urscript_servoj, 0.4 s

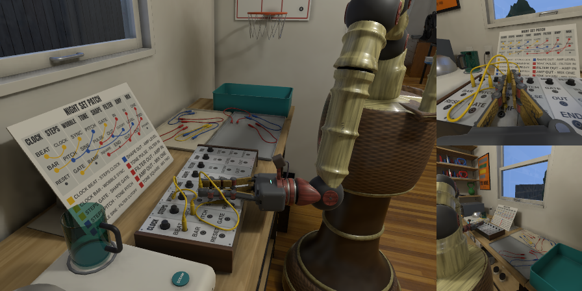R joints -51 56 32 74 -120 81 -15, 670 425 930, 99 -12 0, -12 -99 0, 8. Torso joints 287. Base. Camera 687 1012 1318, -7 -90 -42, -100 8 0
servoj([-0.8987, 0.9713, 0.5539, 1.2954, -2.1016, 1.4087, -0.2684])
rq_move(239)
set_torso([0.287])
set_base([0.000, 0.000, 0.0000])

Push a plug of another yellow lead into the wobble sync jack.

servoj([-0.8936, 0.8383, 0.5456, 1.4028, -2.0559, 1.2487, -0.3115])
rq_move(255)
set_base([0.000, 0.000, 0.0001])
